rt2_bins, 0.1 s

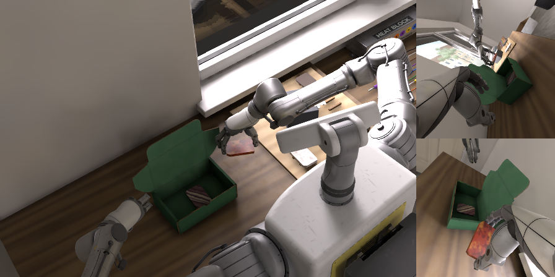R 589 -174 910, 0 -1 -100, 56 83 -1, 85, tips 10 1 134, 26 101 136, 7 102 135, -11 46 60. L 578 231 942, 52 -32 -79, -3 92 -39, 55, tips 13 -15 134, 25 -87 136, 7 -86 135, -11 -44 71. Base. Camera -392 584 2383, 55 -36 -75, -62 -78 -8

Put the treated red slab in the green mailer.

0 129 146 127 127 129 141 83 128 128 128 128 128 128 128 128 128 128 128 128 128 128 128 128 128 128 120 128 128 128 128 128 128 128 128 128 128 128 128 128 128 128
